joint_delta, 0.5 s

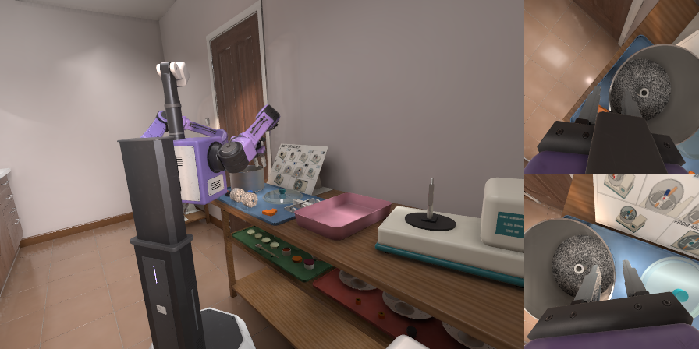R joints 123 14 48 77 95 65 34, 647 -85 170, 38 0 -93, 1 -100 0, 40. L joints 128 16 40 80 -45 -59 63, 647 130 170, 37 0 -93, 0 -100 0, 40. Torso joints 701. Base. Camera -795 -766 463, 88 41 -22, 41 -91 -7

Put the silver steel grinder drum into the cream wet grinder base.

R439481493453487464506500 L443472483454479543485500 B500500500
